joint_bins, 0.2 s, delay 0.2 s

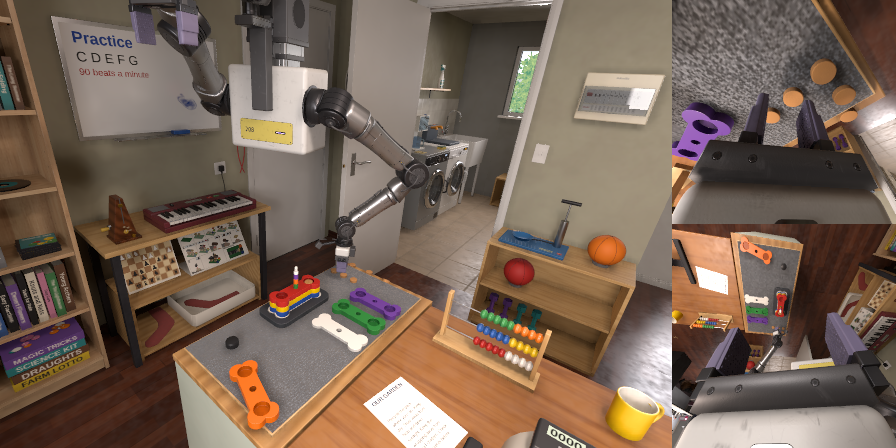R joints 124 -19 -108 21 -50 110 -138, 569 100 818, 0 0 -100, 0 -100 0, 94. L joints -47 43 -38 112 -6 -52 -18, -30 272 66, 0 0 -100, -97 -24 0, 37. Torso joints 719. Base. Camera 1116 670 763, -86 -33 -39, -38 92 6

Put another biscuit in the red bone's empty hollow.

128 128 128 129 128 128 128 255 128 128 128 127 128 129 128 100 128 128 128 128
